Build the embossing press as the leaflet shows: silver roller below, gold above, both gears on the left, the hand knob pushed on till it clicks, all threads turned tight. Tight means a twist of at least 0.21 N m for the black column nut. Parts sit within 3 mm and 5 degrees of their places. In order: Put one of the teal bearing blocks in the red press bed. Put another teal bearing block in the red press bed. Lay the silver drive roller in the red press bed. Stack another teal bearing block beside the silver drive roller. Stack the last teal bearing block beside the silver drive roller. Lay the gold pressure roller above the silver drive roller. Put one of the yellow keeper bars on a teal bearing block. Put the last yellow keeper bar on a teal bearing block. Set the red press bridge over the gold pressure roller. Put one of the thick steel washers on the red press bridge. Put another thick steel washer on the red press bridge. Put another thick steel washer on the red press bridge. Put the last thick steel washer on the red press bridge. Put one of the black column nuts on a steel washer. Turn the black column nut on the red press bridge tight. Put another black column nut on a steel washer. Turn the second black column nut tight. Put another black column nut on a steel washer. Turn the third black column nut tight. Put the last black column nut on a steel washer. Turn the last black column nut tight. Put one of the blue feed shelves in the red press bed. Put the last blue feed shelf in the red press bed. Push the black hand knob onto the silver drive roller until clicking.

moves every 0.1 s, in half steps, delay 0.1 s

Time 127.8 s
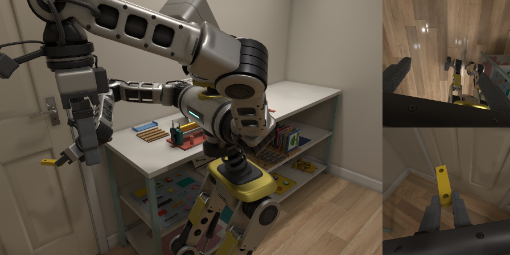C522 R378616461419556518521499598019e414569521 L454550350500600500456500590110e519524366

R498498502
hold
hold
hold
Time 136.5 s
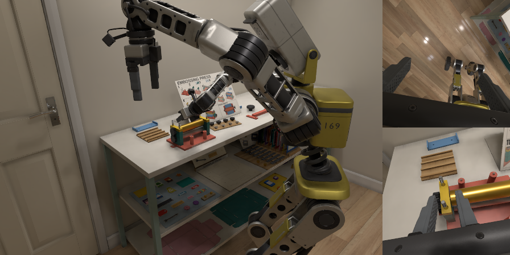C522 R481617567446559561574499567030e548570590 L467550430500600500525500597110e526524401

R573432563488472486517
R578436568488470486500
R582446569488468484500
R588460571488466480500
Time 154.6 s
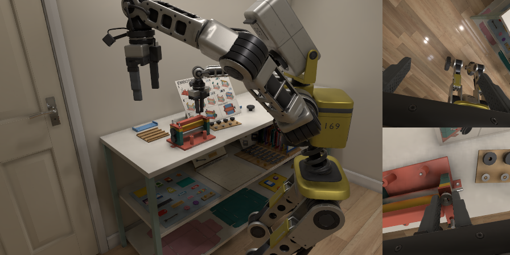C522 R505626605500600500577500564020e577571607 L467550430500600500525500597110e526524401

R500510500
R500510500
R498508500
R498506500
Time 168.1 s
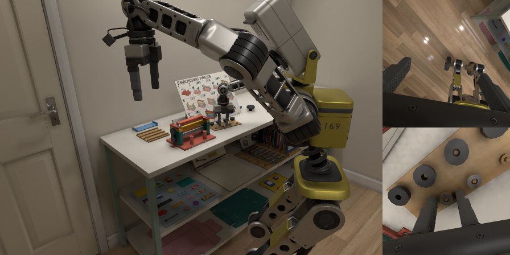C522 R539654623500600500600500508032e607578610 L467550430500600500525500597110e526524401

R500500500500500500478
hold
hold
hold
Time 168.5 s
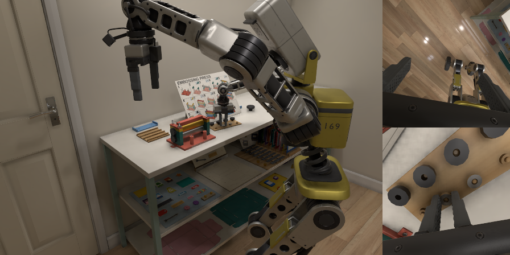C522 R539654623500600500600500508019e607578610 L467550430500600500525500597110e526524401

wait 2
R500480500500498500500
R498458498500496500500
R488434486500486500500
R473418471500476498500
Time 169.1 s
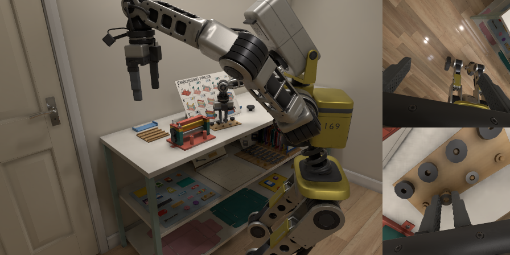C522 R539648622500600500599500511019e608578610 L467550430500600500525500597110e526524401

R459412455500466498500
R449414443500460500500e457480503 Le502500500
R445416439500458500500
R443422437500458500500
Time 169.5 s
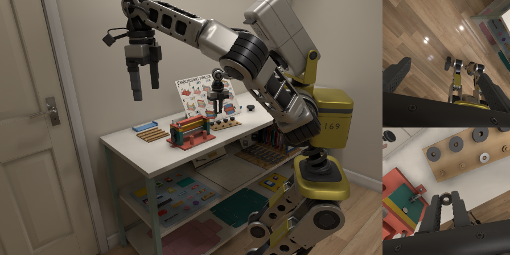C522 R529628612500600500593500537019e603575610 L467550430500600500525500597110e526524401

R440450432498460498500
R440480432498468500500
R452504448500478500500
R470516466500486500500
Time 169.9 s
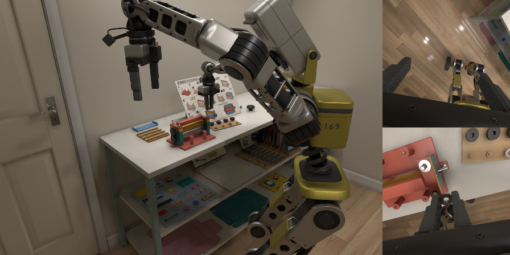C522 R516619597501600500579500561019e589570609 L467550430500600500525500597110e526524401

R486514484
hold
hold
R500500500
hold
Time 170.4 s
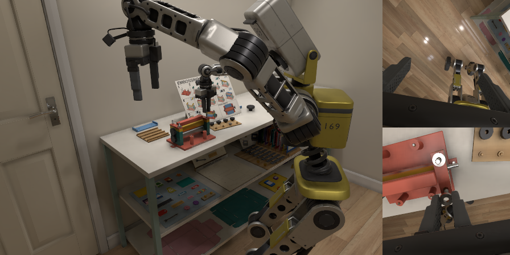C522 R514621594501600500577500564019e584570609 L467550430500600500525500597110e526524401

R500504500
R500508502500500502500
R500510502
R500510500
R500510500
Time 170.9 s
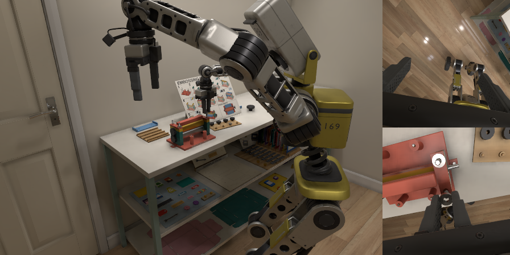C522 R514623594500600500577500564019e584571609 L467550430500600500525500597110e526524401

R500510500
R500510500
R500510500
R500510500
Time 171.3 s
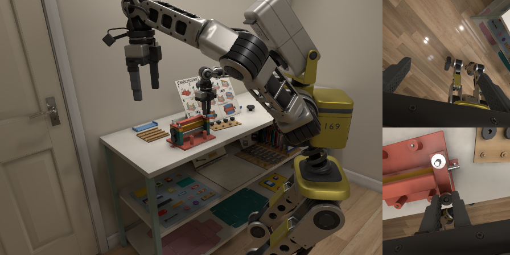C522 R514625594500600500577500564019e584572609 L467550430500600500525500597110e526524401

R500510500
R500510500
R500510500
R500508500
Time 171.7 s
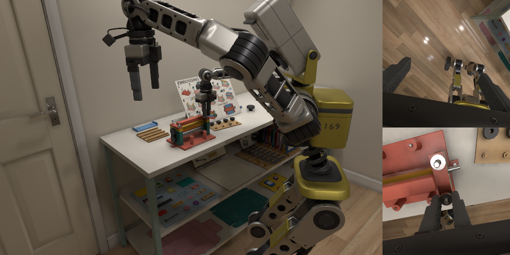C522 R514627594500600500577500564019e584572609 L467550430500600500525500597110e526524401

R498506500
R498504498
R500506498
R502506498
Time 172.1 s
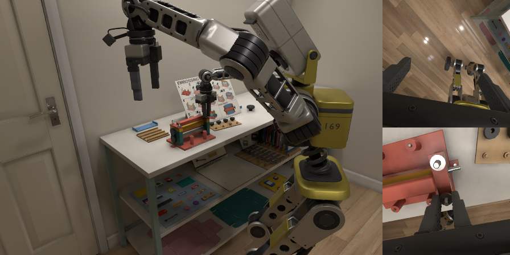C522 R514628594500600500577500564019e584572609 L467550430500600500525500597110e526524401

R504506500
R504508502
R500504504
hold
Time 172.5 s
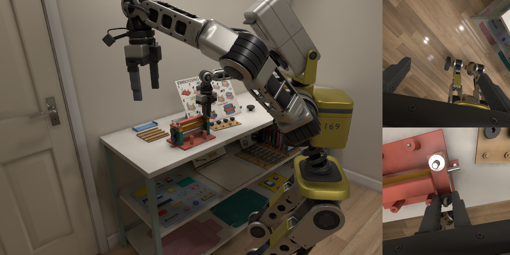C522 R514629594499600500577501564019e585573609 L467550430500600500525500597110e526524401

R498502502
hold
R500502500
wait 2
R500502500500500500513
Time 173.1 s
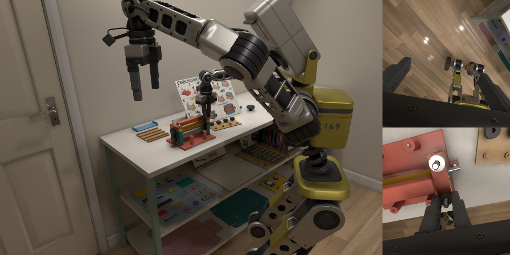C522 R514629594500600500577500564019e585573609 L467550430500600500525500597110e526524401

hold
hold
hold
R500490500
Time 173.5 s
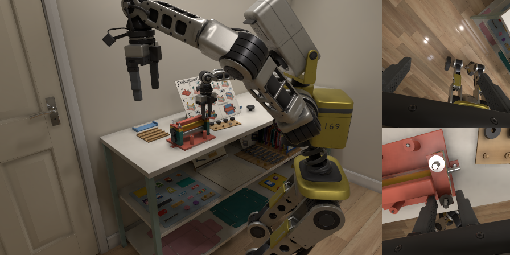C522 R514630594500600500577500564032e585573609 L467550430500600500525500597110e526524401

R500472500
R509458509500504500500
R525452527500512500500
R545468548500522500500
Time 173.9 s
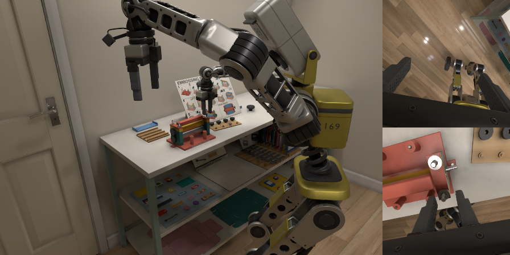C522 R515623596500600500578500562032e586572609 L467550430500600500525500597110e526524401

R562500566500530500500
R571526577500532500500
R573538577500536500500
R569546575500538500500
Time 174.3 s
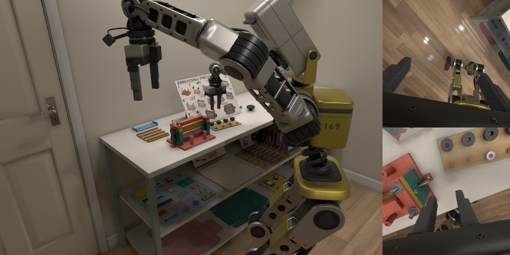C522 R529624611499600500590501543032e599574610 L467550430500600500525500597110e526524401

R568556573500536498500
R564560568502532498500
R559558562502528500500
R548546550500522500500
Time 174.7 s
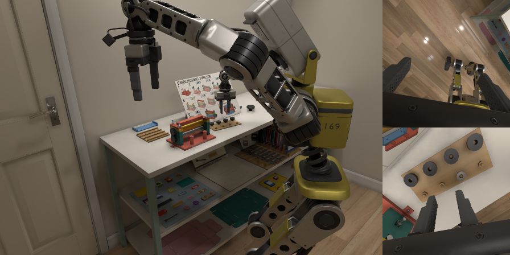C522 R542635625500600500598500520032e612576609 L467550430500600500525500597110e526524401

R534534536500514500500
R520520521500508500500
R507508509
hold
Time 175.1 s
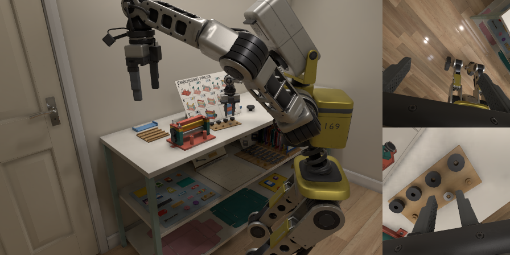C522 R550643634500600500600500508032e616577608 L467550430500600500525500597110e526524401

hold
hold
R501512488
R503524478500498500500
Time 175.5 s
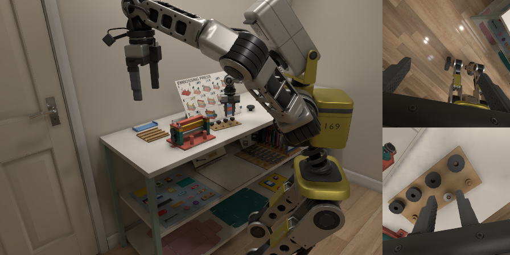C522 R549643634500600500600500508032e616577608 L467550430500600500525500597110e526524401

R503536478
R500540480
R499536488
R500528496502500500500
